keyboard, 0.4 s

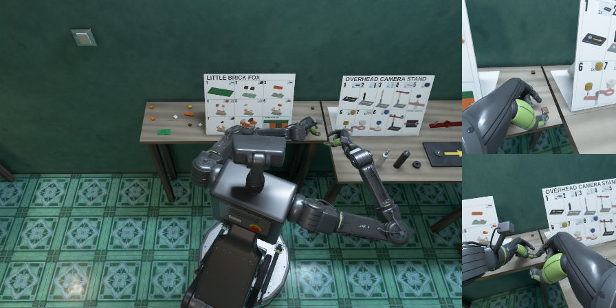R 432 1187 854, -57 70 43, 48 -13 87, 15, tips 15 25 124, 15 68 125, 6 43 74, -10 40 66, -22 39 60. L 421 1287 978, 66 74 7, 10 0 -99, 15, tips 15 -25 124, 15 -68 125, 6 -44 75, -10 -40 66, -21 -39 60. Base. Camera 2108, 0 84 55, 100 0 0

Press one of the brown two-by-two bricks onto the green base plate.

R> x1 L> d4 f6 w1
